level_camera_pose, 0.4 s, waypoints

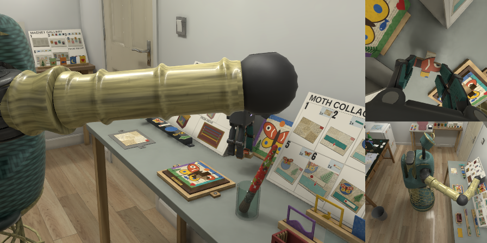R 192 481 1137, 0 100 1, -56 1 -83, 58. Camera 1355, 0 33 95, 100 -1 0
R548620534500600501444501417058

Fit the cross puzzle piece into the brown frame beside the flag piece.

R532619521500600500493500400053
